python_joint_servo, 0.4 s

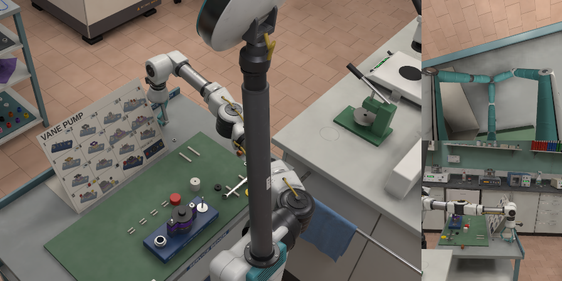R joints 103 26 -90 20 -89 90 -52, 810 -347 -14, 5 2 -100, -70 -72 -5, 9, tips 0 -10 167, 10 5 167, -10 5 168. Torso joints 210. Camera -281 596 1375, 45 -53 -72, -73 -68 5
arm.servo_j([1.804, 0.461, -1.573, 0.357, -1.557, 1.563, -0.903])
arm.gripper.move(0.009)
arm.move_thumb(0.000, -0.010, 0.167)
arm.move_index(0.010, 0.005, 0.167)
arm.move_middle(-0.010, 0.005, 0.168)
torso.move(0.210)

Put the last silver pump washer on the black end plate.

arm.servo_j([1.833, 0.454, -1.574, 0.341, -1.560, 1.592, -0.911])
arm.gripper.move(0.005)
arm.move_thumb(0.000, -0.009, 0.167)
arm.move_index(0.008, 0.004, 0.166)
arm.move_middle(-0.008, 0.005, 0.167)
